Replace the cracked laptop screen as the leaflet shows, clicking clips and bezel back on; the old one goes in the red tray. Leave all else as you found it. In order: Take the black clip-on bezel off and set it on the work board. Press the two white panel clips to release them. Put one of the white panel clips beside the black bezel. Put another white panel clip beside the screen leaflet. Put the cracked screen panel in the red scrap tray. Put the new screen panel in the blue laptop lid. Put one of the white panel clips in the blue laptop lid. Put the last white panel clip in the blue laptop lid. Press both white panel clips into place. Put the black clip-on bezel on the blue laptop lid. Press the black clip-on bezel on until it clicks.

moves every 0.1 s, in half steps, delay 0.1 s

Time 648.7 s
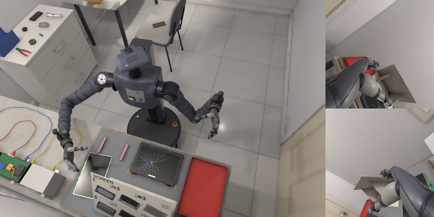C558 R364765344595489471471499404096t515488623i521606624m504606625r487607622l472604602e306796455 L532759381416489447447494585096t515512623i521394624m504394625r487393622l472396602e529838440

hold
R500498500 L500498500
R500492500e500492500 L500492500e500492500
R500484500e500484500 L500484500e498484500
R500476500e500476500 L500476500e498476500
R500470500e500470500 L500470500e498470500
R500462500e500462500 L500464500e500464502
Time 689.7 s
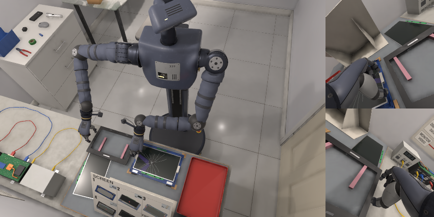C558 R362802392506600495462498407038t515510625i515583625m506543575r490540566l481534561e363711483 L435801365494600499529503596037t515489624i515417625m506456575r490460567l480466560e529751382

R593492469505514495500 L585494472506486503500e577504487
R595494469503512494500 L587496472508486501500e578500491
R595496469503512494500 L585498472508486501500e578498493
R593496469505514495500 L585496472508486503500e578496495
R593496469505514495500 L585496472508486503500e577492497
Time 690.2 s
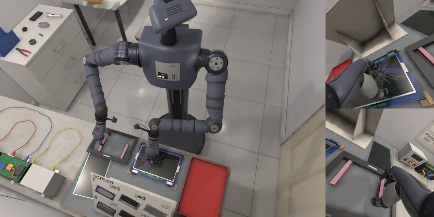C558 R388800383511599498451503413038t515510625i515583625m506543575r490540566l481534561e373733480 L458800358491599504516497599037t515489624i515417625m506456575r490460567l480466560e551751379

R593494469503514494500 L585496472506486501500e575488501
R593494469503514494500 L585496474506486501500e574486503
R593496469505514495500 L585496474508488501500e574482505
R593496469505514495500 L585496474508488501500e574480507
R593496469505514495500 L585496472506486503500e572476508
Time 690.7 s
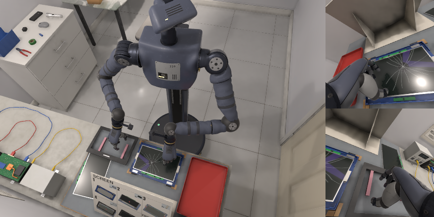C558 R414798375516599500440509421038t515510625i515583625m506543575r490540566l481534561e391754468 L482798351488599510504491600037t515489624i515417625m506456575r490460567l480466560e571747380

R593496471505512495500 L583498472506486503500
R572510478503510494500 L566512479506490501500
R544528488 L540528488504494501500
R519526497500502498500 L517524494
hold
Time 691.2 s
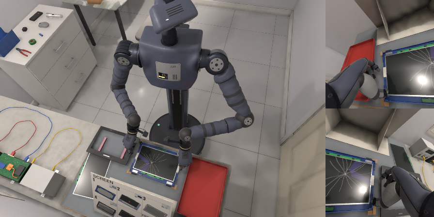C558 R433801369519598501433514427038t515510625i515583625m506543575r490540566l481534561e405762459 L499802345485598513494486599037t515489624i515417625m506456575r490460567l480466560e583743383

R498502500
hold
hold
hold
hold
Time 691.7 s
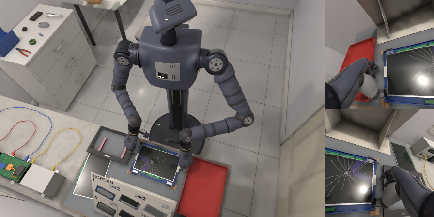C558 R433802369520598501433514427038t515510625i515583625m506543575r490540566l481534561e405762459 L499802345485598513494486599037t515489624i515417625m506456575r490460567l480466560e583743383

hold
hold
R500516500 L498518502
R500530498 L495532503502500500500
R505530497502502498500 L493530503
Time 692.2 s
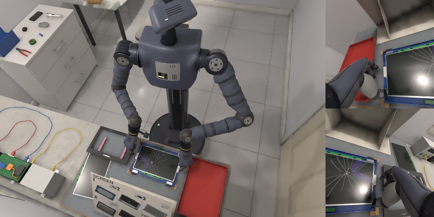C558 R433804369520598501433514427038t515510625i515583625m506543575r490540566l481534561e406762460 L498805345485598513494486599037t515489624i515417625m506456575r490460567l480466560e582744384

R509520495 L492520503
R515510494500500500500 L485512506
R519504495 L481504507
R523500493 L477500509500500500500
R525500492498498500500 L472500510e480506495
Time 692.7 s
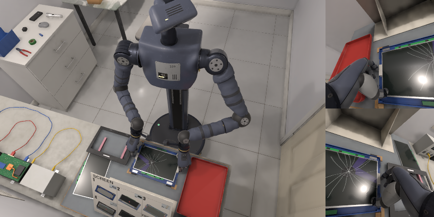C558 R436808368519598502432515428040t515510625i512586625m506543575r490540566l481534561e409764458 L496808346486598513493486599039t515489624i512413625m506456575r490460567l480466560e579747385

R524500489494496501500 L475500508495504503500e486504498
R520502489490494503500 L477502507491506505500e493506503
R520502491490494503500 L477502507489508505500
R517502494490492503500 L481504505489508505500
R500502500496494499500i503491501 L498504502497506504500
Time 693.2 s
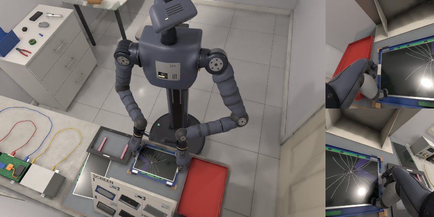C558 R437808367514599497431507428043t514509624i512591624m506543575r490540566l481534561e411764459 L494808347487599506491493599042t514490624i512409625m506456575r490460567l480466560e578748385

R488500502503494494500 L508500497506506503500
R481492503505496495500t499501500i503493501 L515492492508504503500t499499501
R481482505503496496500t500501500i502495500e471488502 L516482490504504503500t499499500
R487476504498492500500 L511476494496510499500
R494476497495484505500 L505476497492516497500
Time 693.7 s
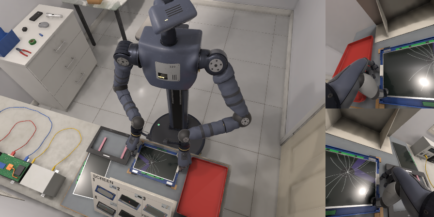C558 R434806368517598499433511426038t515510625i515583625m506543575r490540566l481534561e405762460 L498806345485598510494489599037t515489624i515416625m506456575r490460567l480466560e582744384

R497486492495476509500 L499484494490522497500
R495494489495472509500 L496494487488528496500
R496498487493470509500 L496498487488532496500
R496496487493470509500 L495498489488532496500e512480486
R495496489495468509500 L495496489488530496500
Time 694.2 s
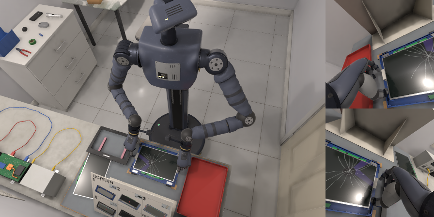C558 R432803365510599496452501412038t516510625i515583625m506543575r490540566l481534561e397758459 L497803343491600503519499598037t515488624i515416625m506456575r490460567l480466560e585740382

R495498489494468511500 L496498487490530497500
R495498489492470511500 L498498488490530497500
R495498489493470509500 L498498488488530496500
R495498489493470509500 L495498489488532496500
R495498489495472507500 L497498492490530499500
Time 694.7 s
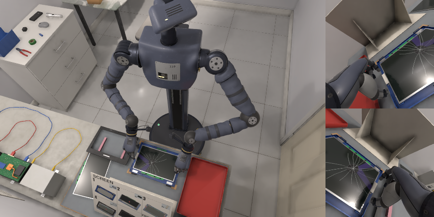C558 R431802362501600492481492402038t516510625i515583625m506543575r490540566l481534561e388753457 L496802339494600495547507588037t515488624i515416625m506456575r490460567l480466560e588736379

R497498493497482504500 L499498494494518499500
hold
hold
hold
hold
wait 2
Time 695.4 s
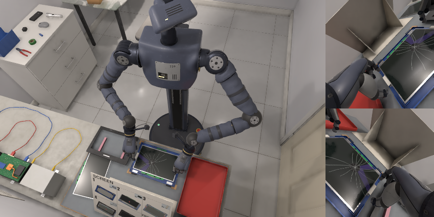C558 R430802361500599490492490401038t516510625i515583625m506543575r490540566l481534561e386752457 L496802338494599491556510582037t515488624i515416625m506456575r490460567l480466560e589734378

R500508500504510501500 L498506500504488499500
R502514498508522499500e526518490 L498512498507476497500
R504516499508526497500 L498516498509472495500
R503514496508524499500 L498516498509474495500
R500516498508522499500 L498516498507476497500e474514496
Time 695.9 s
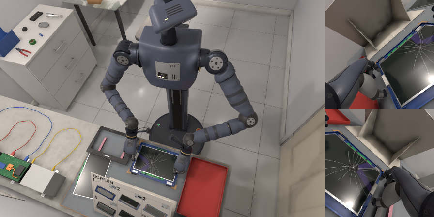C558 R431805361499600496474496403038t516510625i515583625m506543575r490540566l481534561e392756455 L495805338498600497540504592037t515488624i515416625m506456575r490460567l480466560e584739379

R500514498506520499500 L498516498507478497500
R500516500504514499500 L498516500505486497500
R500516500502506500500 L500516500502494498500
R502512498 L498510502
R504506499 L496504501
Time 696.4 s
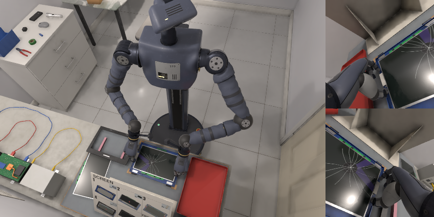C558 R431809361500600500464500407038t515510625i515583625m506543575r490540566l481534561e397759453 L495809337500600500529500596037t514489624i515417625m506456575r490460567l480466560e580741379

hold
Lt502500500
hold
R502502500
R502502500500500500500t501503500i500495501l498505499 Lt501496501i500504500l498495499
Rt501510500i500488501 Lt501488501i500512500
Rt501511500 Ll499496500
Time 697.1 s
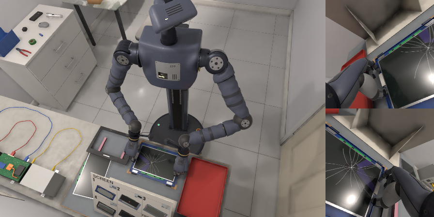C558 R431809360500600500464500407033t514513624i515580626m506543575r490540566l479538560e397759453 L495809338500600500530500595032t513485625i515420625m506456575r490460567l479462559e579741379

Rt501510500i500495500 L500504500t502497500i500503500r500500499
Rt501501500i501494499 Lt502488498i501511498m500500497r500500497l501500498
Rt502508498i502487497m500500498r500500498l500500498 Lt503480495i502518496
Rt502515496i502480495m500500497r500500497l501500497 Lt503479495i502520495m500500497r500500497l501500497
Rt502519496i502480495m500500497r500500497 Lt503479495m500500497r500500497l501500497
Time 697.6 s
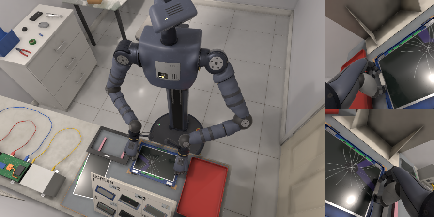C558 R431809361500600500464500407022t514520624i516570625m506543573r490540565l479539558e397759453 L495809338500600500530500595021t513478624i515429625m506456572r490460564l479461557e579741379

Rt502519496m500500497r500500497l501501497 Lm500500497r500500497
Ri502481495m500500497r500500497 Lm500500497r500500497l500500498
Rm500500497r500500497l500500498 Lm500500497r500500497l500500498
Ri503481495m500500497r500500497l500500498
Lm500500497r500499497l500499498
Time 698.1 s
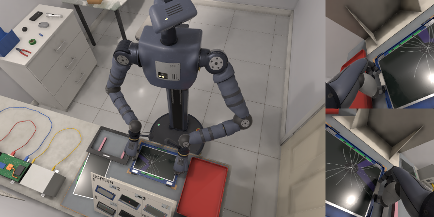C558 R431809361500600500464500407021t514520624i515570625m506543568r490540560l479540555e397759453 L495809338500600500530500595021t513478624i515429625m506456567r491460559l479461554e579741379

Rt503519496m500500497r500501497l500501498
Lm500500497
Rm500500497l500501498 Lm500499498r499499499l500499499
Rm500501498r499501498
L500502498
R502494500 L500494498m500500499r500499499l500499499
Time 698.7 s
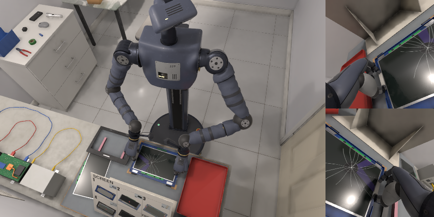C558 R431809361500600500464499407021t514521624i516570625m506544564r490541557l478541552e397759453 L495809338500600500530500595021t513478624i515429625m506455563r490459557l478459552e579741379

R502484500m500501499r500502499l500501499 L500484498
R500468500t502516497i501483496 L500468498t503483496i502515496r500499499
R500460500t501510498i500490498 L500462500t502489498i501509498r500499499
R500474500t501508499i501492499 L500474500t501491499i501507499
Rt501507499 L500490500i501508499
